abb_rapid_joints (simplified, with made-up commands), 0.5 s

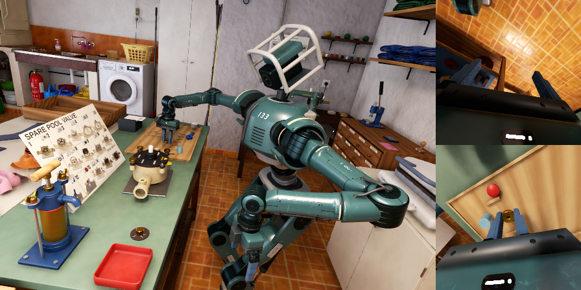R joints 71 75 -75 105 -95 88 -27, 418 -390 890, 1 1 -100, 84 -54 0, 23. L joints 101 100 -116 129 -101 79 -149, 281 403 853, 0 0 -100, 0 100 0, 110. Torso joints 360. Base. Camera 571 916 1437, -29 -88 -38, -96 27 12
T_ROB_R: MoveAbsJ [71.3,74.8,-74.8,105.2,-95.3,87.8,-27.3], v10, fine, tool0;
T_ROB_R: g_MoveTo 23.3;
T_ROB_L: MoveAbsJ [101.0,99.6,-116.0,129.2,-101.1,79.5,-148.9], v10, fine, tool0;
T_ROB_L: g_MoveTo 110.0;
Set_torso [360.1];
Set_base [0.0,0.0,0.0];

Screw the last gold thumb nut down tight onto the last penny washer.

T_ROB_R: MoveAbsJ [81.2,67.1,-70.0,107.2,-89.6,102.0,-42.0], v300, fine, tool0;
T_ROB_R: g_MoveTo 13.2;
T_ROB_L: MoveAbsJ [101.1,99.7,-115.8,129.2,-100.9,79.7,-149.0], v10, fine, tool0;
Set_torso [358.5];
Set_base [-0.1,-0.1,0.0];
